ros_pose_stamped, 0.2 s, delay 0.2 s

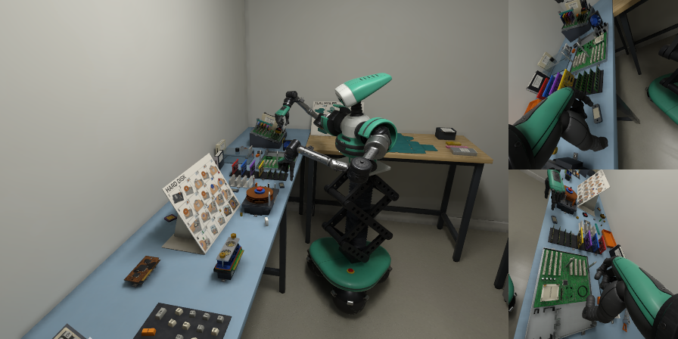R 329 -403 229, -1 1 -100, 87 49 0, 20, tips 16 22 107, 17 72 108, 6 44 74, -10 40 66, -21 40 59. L 480 60 81, -1 0 -100, 5 100 0, 47, tips 15 -4 125, 15 -89 126, 6 -43 74, -10 -40 66, -22 -39 59. Base. Camera 1114 1562 762, -26 -89 -37, -96 29 -2
right_pose: {position: {x: 0.3289, y: -0.4032, z: 0.2286}, orientation: {x: -0.506, y: -0.862, z: -0.001, w: 0.005}}
right_gripper: {position: 0.0205}
right_thumb: {thumb_x: 0.0164, thumb_y: 0.0221, thumb_z: 0.1066}
right_index: {index_x: 0.0168, index_y: 0.0715, index_z: 0.1079}
right_middle: {middle_x: 0.0060, middle_y: 0.0437, middle_z: 0.0739}
right_ring: {ring_x: -0.0097, ring_y: 0.0399, ring_z: 0.0662}
right_little: {little_x: -0.0215, little_y: 0.0396, little_z: 0.0593}
left_pose: {position: {x: 0.4798, y: 0.0602, z: 0.0808}, orientation: {x: -0.023, y: -1.000, z: -0.002, w: 0.006}}
left_gripper: {position: 0.0474}
left_thumb: {thumb_x: 0.0150, thumb_y: -0.0040, thumb_z: 0.1248}
left_index: {index_x: 0.0147, index_y: -0.0892, index_z: 0.1258}
left_middle: {middle_x: 0.0063, middle_y: -0.0435, middle_z: 0.0742}
left_ring: {ring_x: -0.0100, ring_y: -0.0400, ring_z: 0.0658}
left_little: {little_x: -0.0216, little_y: -0.0393, little_z: 0.0595}
base: {forward: 0.0000, left: 0.0000, turn_left: 0.000}

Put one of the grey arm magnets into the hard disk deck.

right_pose: {position: {x: 0.3288, y: -0.4029, z: 0.2287}, orientation: {x: -0.506, y: -0.862, z: -0.002, w: 0.005}}
right_gripper: {position: 0.0199}
right_thumb: {thumb_x: 0.0163, thumb_y: 0.0226, thumb_z: 0.1064}
right_middle: {middle_x: 0.0057, middle_y: 0.0431, middle_z: 0.0735}
right_ring: {ring_x: -0.0097, ring_y: 0.0399, ring_z: 0.0656}
right_little: {little_x: -0.0210, little_y: 0.0397, little_z: 0.0589}
left_pose: {position: {x: 0.5014, y: 0.0091, z: 0.0491}, orientation: {x: -0.117, y: -0.993, z: -0.003, w: 0.001}}
left_gripper: {position: 0.0471}
left_thumb: {thumb_x: 0.0149, thumb_y: -0.0041, thumb_z: 0.1248}
left_index: {index_x: 0.0147, index_y: -0.0894, index_z: 0.1258}
left_middle: {middle_x: 0.0063, middle_y: -0.0435, middle_z: 0.0738}
left_ring: {ring_x: -0.0101, ring_y: -0.0402, ring_z: 0.0658}
left_little: {little_x: -0.0214, little_y: -0.0393, little_z: 0.0595}
base: {forward: 0.0000, left: 0.0003, turn_left: 0.000}
